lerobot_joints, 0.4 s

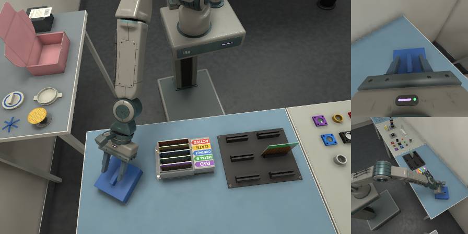R joints 43 50 12 85 76 -10 100, 667 -445 99, 57 -47 -68, -64 -77 0, 51. Torso joints 551. Camera 889 -252 777, -48 7 -88, 23 97 -5
{"j1.pos": 43.3, "j2.pos": 50.1, "j3.pos": 12.4, "j4.pos": 85.1, "j5.pos": 76.4, "j6.pos": -9.8, "j7.pos": 99.7, "grip.pos": 46, "t1.pos": 550.7}

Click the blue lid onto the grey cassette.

{"j1.pos": 43.7, "j2.pos": 50.8, "j3.pos": 13.2, "j4.pos": 85.0, "j5.pos": 74.2, "j6.pos": -10.5, "j7.pos": 101.3, "grip.pos": 46, "t1.pos": 550.8}
